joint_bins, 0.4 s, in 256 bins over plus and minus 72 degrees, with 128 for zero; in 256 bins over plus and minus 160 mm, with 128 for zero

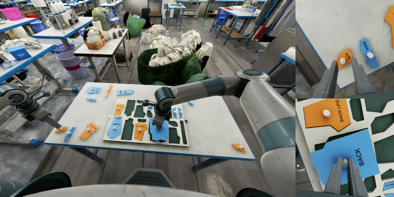R joints 81 23 -99 128 -104 86 39, 410 -44 56, 0 -1 -100, 93 -38 0, 13. L joints 89 95 -105 118 83 -76 2, 377 568 64, 0 -1 -100, -36 -93 1, 32. Torso joints 703. Base. Head 4 49. Camera 132 8 625, 66 4 -75, 7 -100 0

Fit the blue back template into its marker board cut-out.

127 127 125 126 126 127 132 1 126 128 127 127 127 131 127 63 128 128 128 128 128 128
